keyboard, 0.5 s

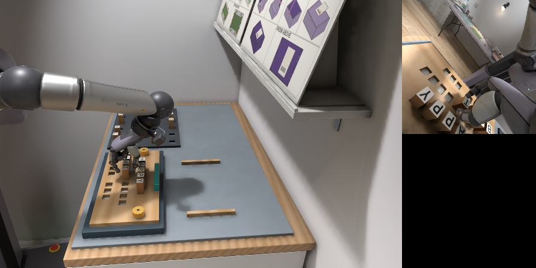R -189 483 705, -1 100 -1, -99 -1 -12, 16, tips 12 19 104, 12 57 105, 6 38 54, -9 35 48. Base. Camera 552, 1 47 88, 100 -3 0

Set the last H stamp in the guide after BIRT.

> thumb -1 3 1 middle 0 -1 7 ring 0 -1 4
